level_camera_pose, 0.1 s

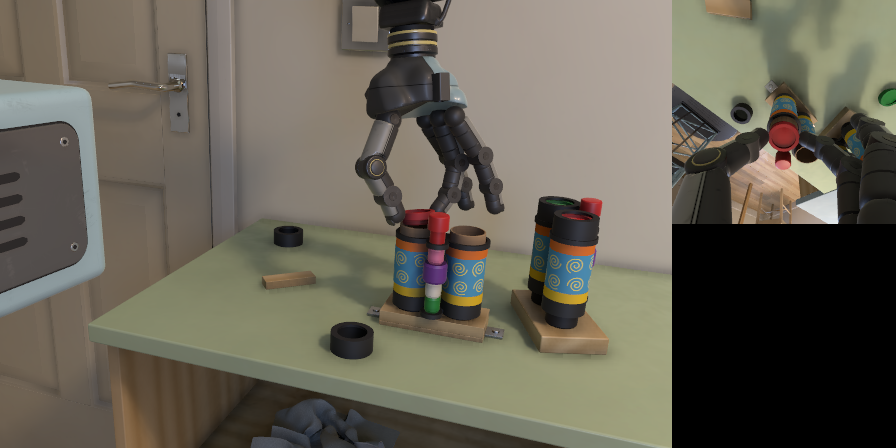R 107 209 758, 8 98 -18, 90 1 43, 38, tips 0 -32 176, 30 95 176, 0 30 178, -30 95 176. Camera 1144, 1 30 95, 100 -3 0
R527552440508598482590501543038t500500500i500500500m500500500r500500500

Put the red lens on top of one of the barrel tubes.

R527553440506599487590500543024t500506498m500491498
